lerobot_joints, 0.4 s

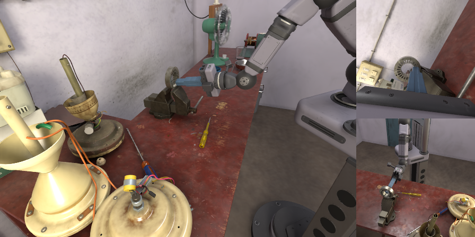R joints -60 35 119 22 -55 61, 438 496 158, 73 66 -17, 10 -35 -93, 0. Torso joints 680. Camera -283 751 468, 80 -26 -54, -35 -94 -6
{"j1.pos": -60.5, "j2.pos": 34.5, "j3.pos": 118.9, "j4.pos": 22.3, "j5.pos": -55.1, "j6.pos": 60.8, "grip.pos": 0, "t1.pos": 679.6}

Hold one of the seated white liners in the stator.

{"j1.pos": -61.8, "j2.pos": 30.0, "j3.pos": 125.4, "j4.pos": 23.2, "j5.pos": -57.5, "j6.pos": 61.4, "grip.pos": 13, "t1.pos": 679.6}
